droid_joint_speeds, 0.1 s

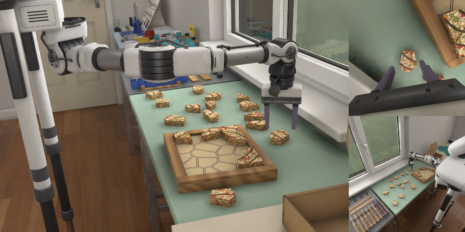R joints 55 92 -94 68 94 -87 -51, 831 -230 56, 0 0 -100, -90 44 0, 65. Torso joints 566. Base. Camera 320 -1262 542, 17 92 -37, 98 -21 -7

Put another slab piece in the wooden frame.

[-0.02, -0.08, -0.06, -0.01, -0.09, 0.06, 0.01, 0.41, 0.000, 0.000, 0.000, 0.00]
